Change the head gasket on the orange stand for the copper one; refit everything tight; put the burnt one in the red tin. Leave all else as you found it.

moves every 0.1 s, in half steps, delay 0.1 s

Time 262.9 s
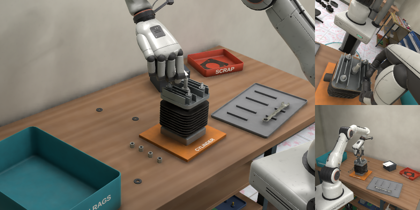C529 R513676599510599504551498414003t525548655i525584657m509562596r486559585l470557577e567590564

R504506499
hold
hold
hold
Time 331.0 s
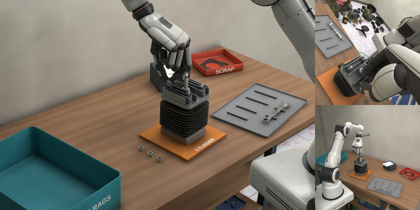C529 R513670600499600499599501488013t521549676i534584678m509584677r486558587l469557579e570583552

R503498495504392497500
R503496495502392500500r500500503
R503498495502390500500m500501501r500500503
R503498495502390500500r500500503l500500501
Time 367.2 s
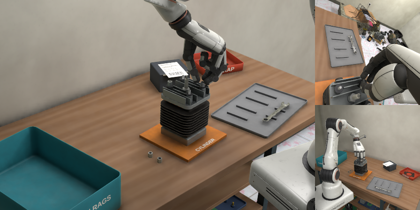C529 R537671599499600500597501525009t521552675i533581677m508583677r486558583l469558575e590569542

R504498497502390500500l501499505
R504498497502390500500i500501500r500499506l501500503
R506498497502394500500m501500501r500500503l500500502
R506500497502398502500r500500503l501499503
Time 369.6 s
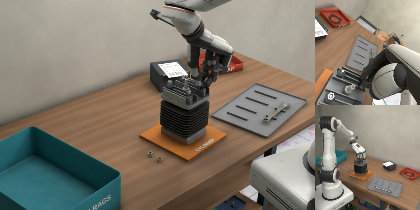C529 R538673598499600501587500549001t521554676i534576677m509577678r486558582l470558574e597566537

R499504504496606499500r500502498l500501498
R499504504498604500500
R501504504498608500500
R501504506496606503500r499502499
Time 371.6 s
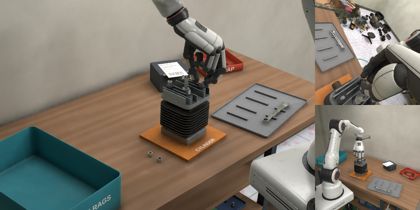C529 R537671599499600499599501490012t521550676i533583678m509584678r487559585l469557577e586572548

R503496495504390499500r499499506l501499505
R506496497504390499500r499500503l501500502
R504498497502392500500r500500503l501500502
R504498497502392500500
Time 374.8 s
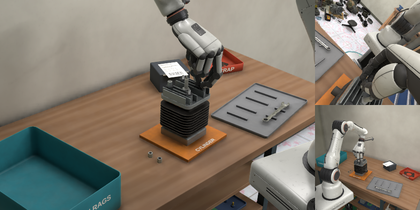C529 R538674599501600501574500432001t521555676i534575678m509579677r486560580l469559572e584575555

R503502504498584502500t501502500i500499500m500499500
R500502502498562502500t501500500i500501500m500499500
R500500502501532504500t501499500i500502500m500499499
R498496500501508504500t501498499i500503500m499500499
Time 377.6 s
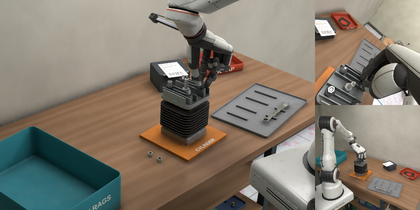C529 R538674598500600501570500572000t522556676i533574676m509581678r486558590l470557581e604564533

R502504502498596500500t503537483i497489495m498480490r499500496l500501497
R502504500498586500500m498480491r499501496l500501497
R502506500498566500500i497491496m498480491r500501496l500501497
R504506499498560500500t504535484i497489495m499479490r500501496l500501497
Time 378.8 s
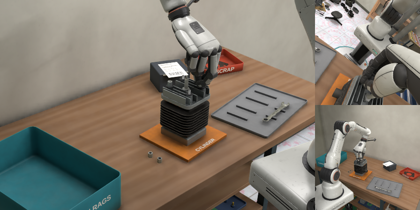C529 R537674600500600501566501425000t515565673i531565672m507569673r485561580l469560572e584575556

R513504492498564502500i499495498
R511504490498538502500t507530486
R509504490498514500500m500491495
hold
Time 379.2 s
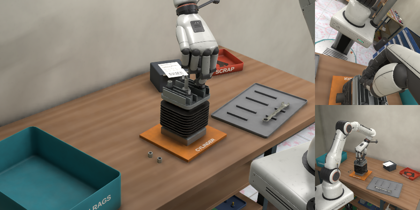C529 R537674601500600501535501406000t519564674i531564673m507571674r486561579l469560572e588575559

hold
Rt508529486m500491495
R508504488t507520491i500501500m500495497r500499502l501499502
R508504488498500500500t505501499i502511503m501504501r500499506l501498504
Rt504488502i502517505m502510503r500495510l501497510
Rt505487503i503518506m502511504r500497511l501498506
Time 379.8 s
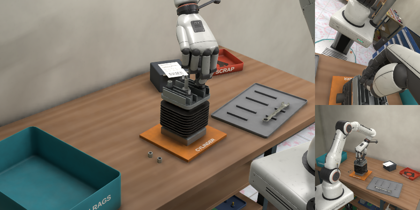C529 R537674601500600501535501406000t516563673i531565672m507572674r486560583l469558575e589575559

Ri503521507m501512505l500499503
Ri504524508m502514506r500501504l500500502
Ri504527508m502515506r500501502
R508504487i504530509m503516506l501500502
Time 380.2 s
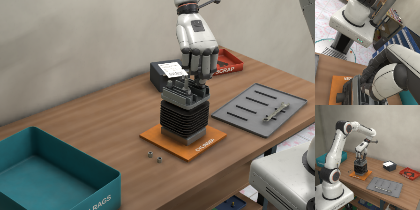C529 R537673601499600501535501406000t520551677i531567672m508575674r486557593l469556581e589575559

R510500484i504533509m503517507l501500502
R510496484i504535509m504518507
R511484482498496498500i504537509m504518507l500499502
R509472480496492499500t500498500i503540508m504519506
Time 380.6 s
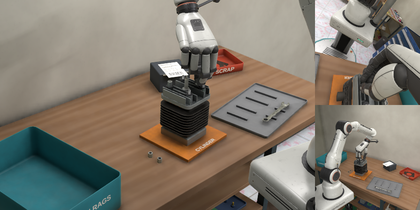C529 R537673602499600501535502406003t521550677i532571674m508579676r486557594l470556583e589575559

R502466477498486498500t500494500i501541505m504523505
R490466479500478498500i500522502m502512501
R475468482500472500500i499486498m498495497
R466476477498468500500i499476497m497488496
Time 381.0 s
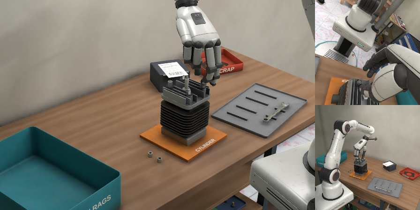C529 R536665598499600501547501412040t521545677i534613681m512601682r486557594l469555584e588574555

R456486469500464498500i499479497
R451494462500464498500
R448498458500464500500m500498500
R448498458500464500500i500499500
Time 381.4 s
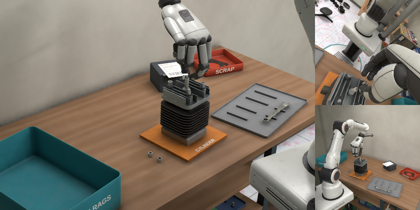C529 R527663592500600500566500425023t521544677i533589678m509589678r486557594l469555584e582576554

R448498458500464500500
R448498458500464500500
R448498458500464502500
R451500460500464502500
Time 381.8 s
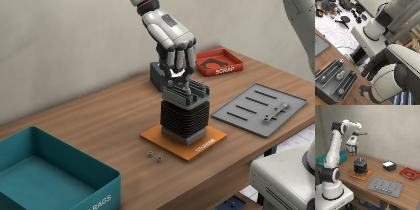C529 R515663583500600500584500446022t521545677i533589678m509588678r486557594l469555584e574579550

R453504461500464502500
R458510465500464500500
R467520473500464502500
R476532480500464502500
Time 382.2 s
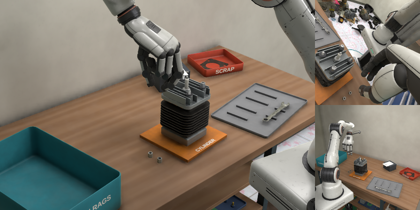C529 R504664575500600500596500471022t521545677i533588678m509588678r486557594l469555584e567583545

R487544486500464502500
R495554493500464502500
R500560498500464502500
R502564498500464502500
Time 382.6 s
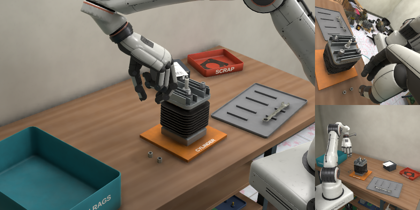C529 R500674572500600500600500498022t521545677i533588678m509588678r486557594l469555584e564584541

R504564497502466502500
R504564497502464502500
R502562498500464500500
R502564500500464500500
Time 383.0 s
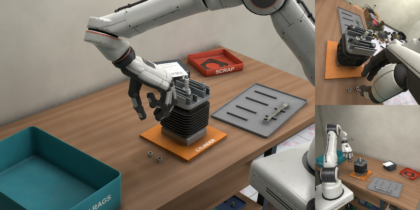C529 R500688572500600500597500526022t521545677i533588678m509588678r486557594l469555584e563584538

R502562500500466502500
R504556499500466502500
R504548497502470502500
R502538498502478502500
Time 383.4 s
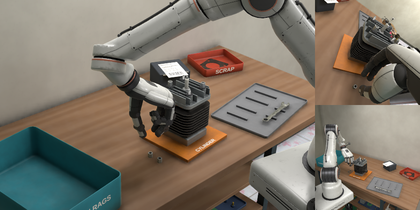C529 R500702572500600499586500550022t521545677i533588678m509588678r486557594l469555584e561585536

R502526500500486502500
R502516502500490500500
hold
hold
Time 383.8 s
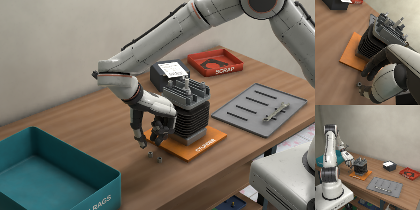C529 R500709572500600500579500562022t521545677i533588678m509588678r486557594l469555584e561585534

R504498499
hold
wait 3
R502496500
hold
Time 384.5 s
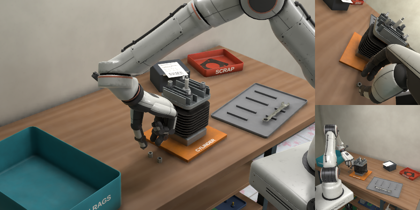C529 R500709572500600500579500562022t521545677i533588678m509588678r486557594l469555584e561585534

hold
hold
R502506500500502502500
R502514500500506502500
R504524499500508500500
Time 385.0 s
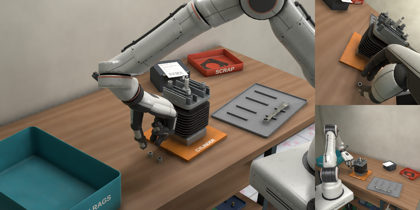C529 R500711572499600500580500560022t521545677i533588678m509588678r486557594l469555584e560586535

R502530500498510500500
R502530500498508500500
R502524502500504500500t500503500i500496500m500497500
R502516500t500505500i500494500m500494500
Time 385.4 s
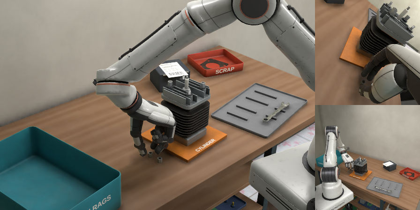C529 R500717572500600500583500556021t521545677i533588678m509588678r486557594l469555584e556590536

R502510500i500494500
R502506500t500505500i500494500m500494500
Rt500504500i500494500m500494500
R502500500t500504500i500494500m500494500
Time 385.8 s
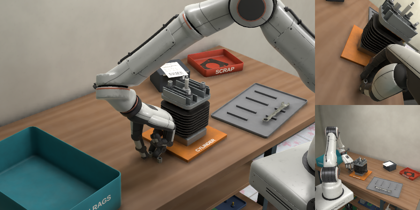C529 R500719572500600500583500555009t521550677i534581679m509581678r486557594l469555584e556591536

Rt500505500i500493500m500494500
Rt500503499i500497499m500499499
Rt500506498i499497498m499498498r500500497l501501498
Rt501510496i499497497m499497497r500500496l501501496
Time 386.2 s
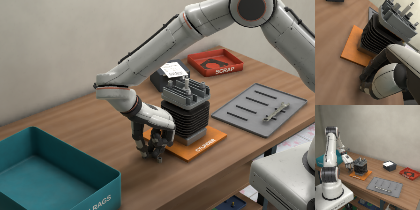C529 R500719572500600500583500555003t521552677i534577679m509578678r486557593l469555584e556591536

Rm499496498r500500496
Rt501509497i499494498m500495498r500500496l501501496
R502496500r500500496l501501497
R502490500r500501496l501501497
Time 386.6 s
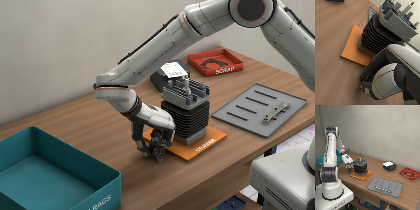C529 R500719571500600500583500555001t522555676i534577678m509577678r486557589l470557579e556591536

R502476500r500501496l500501497
R504460499
R504438499500498500500r500501496l500501497
R502422500500496500500
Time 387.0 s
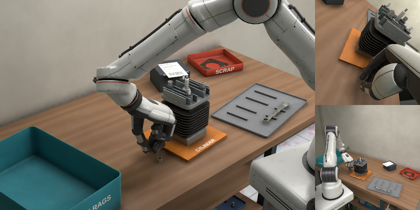C529 R500711571500600500583500556001t522555676i534577678m509577678r486558584l470558576e560587535

R502408500500494500500r499501496l500501497
R502400500500494500500
R502392500500494500500
R502392500500494500500r500502499
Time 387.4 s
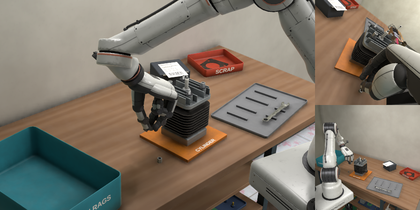C529 R500693571499600499581501559001t522555676i534577678m509577678r486559580l469559573e566580534

R502394502502494500500
R505400507502494498500
R514416520500496498500
R522434535500496500500
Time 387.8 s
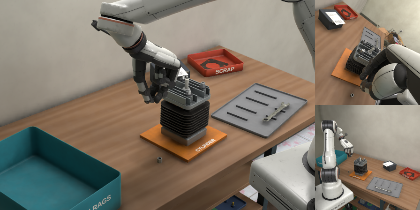C529 R501670573499600500578501563001t522555676i534577678m509577678r486561580l469559573e575574532

R533454553500494500500
R544472568502494498500
R552488580502494498500
R556496590502494500500
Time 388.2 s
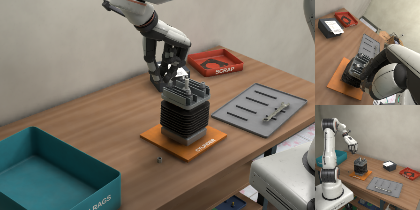C529 R508662585500600499575501566001t522555676i534577678m509577678r486561580l469559573e583571534

R556502592502494500500
R553504584502494500500
R545510572502496500500
R538514556502496500500
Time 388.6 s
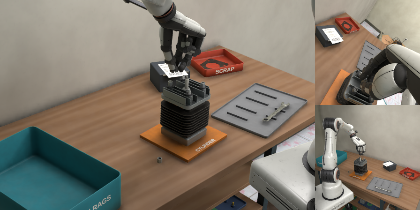C529 R520663605499600499572502570001t522555676i534577678m509577678r486561580l469559573e591568539

R524518536502496500500
R516520522504496499500
R508518509
R504512501
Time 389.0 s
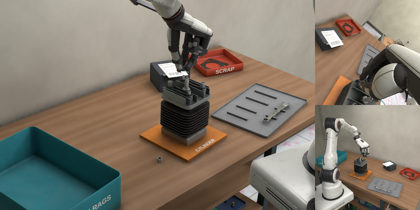C529 R524667611500600499570501572001t522555676i534577678m509577678r486561580l469559573e592568540

hold
R502500500
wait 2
R504500497
R503502495
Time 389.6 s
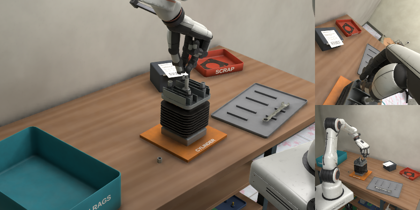C529 R524668611500600500570500572001t522555676i534577678m509577678r486561580l469559573e591568540

R503504495
R503506495
R504508497
R504508497
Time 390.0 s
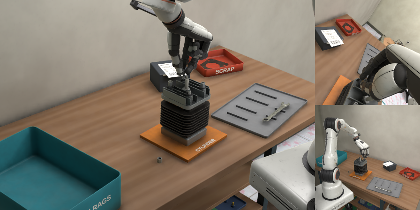C529 R524670610500600500570500572001t522555676i534577678m509577678r486561580l469559573e591568540

R504510499498498500500
R504512499
R502510500
R502504500
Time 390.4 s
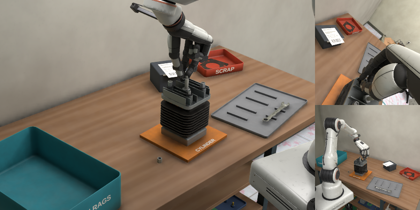C529 R524672610500600499569501572001t522555676i534577678m509576678r486561580l469559573e591568540

hold
hold
R502500500500514500500
R502500500500532500500t501509497m500495498
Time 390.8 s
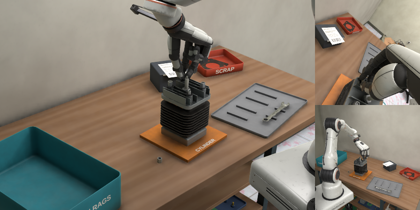C529 R524673610500600499569501572001t522555676i534577678m509576678r486561580l469559573e591568540

R502500500500556500500
R502500502500578500500
R502500502498594500500
R502500502498606500500
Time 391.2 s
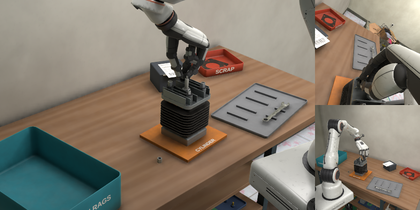C529 R524673610500600501591500540001t522555676i534577678m509576678r486561580l469559573e582573546

R503500504496610501500
R505500503496608501500
R505500503496610501500
R504500501498608502500t500507498i499496499m500497499
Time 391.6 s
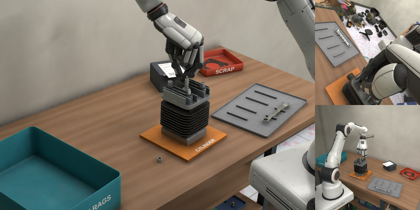C529 R524673611500600500593500462000t522554676i534576678m509576678r486561580l469559573e573584560

R506500501498602502500t500503500i500499500m500499500
R506498501498588502500t500499500i500501500m500501500
R504496501498550502500t500499500i500502500m500502500
R504492501t500498500i500503500m500502500
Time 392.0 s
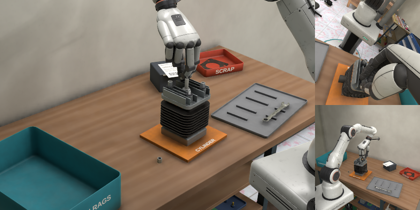C529 R524673611501600501542500409002t522553676i535577678m509577678r486561580l469559573e577586568

R504484499t500498500i500503500m500503500
R504478499498494502500t500497500i500503500m500503500
R504484499500464502500t500499500
R502496498500430500500i499504500m500504500r500499502l501497503
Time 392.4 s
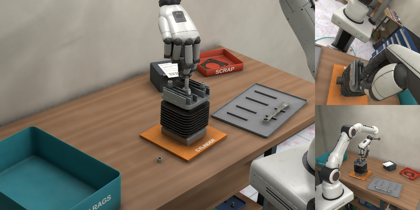C529 R525669611499600500541500409009t521550676i535581678m509581678r486561580l469559573e578585567

R499500494502406500500t500499500r500497509l501496505
R499502496502396498500i499502500r500499507l501498508
R501500496504392497500r500499504l500499505
R501500496504392497500r500500503l500500503
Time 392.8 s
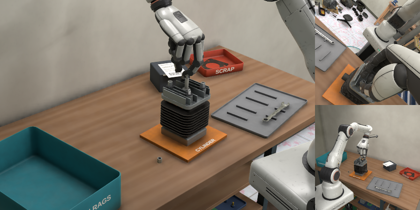C529 R524670611498600499586501449013t521550676i534584678m509584678r486558587l470556578e574584562

R501498496502392498500r500500503l500500502
R502498498502390500500r500500503l501500502
R502498498504392499500r500500503l501500502
R503498495504392499500r500500503l501500503
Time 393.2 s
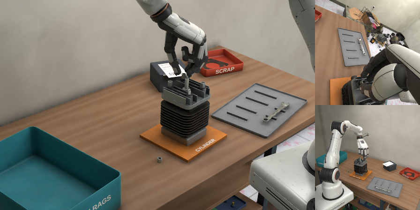C529 R524670611499600498596501528013t521549676i534584678m509584678r486558590l469556582e580575548

R503498495504394501500r500499502
R503498495502394502500r500499502
R505498495502396502500
R506500497502400502500
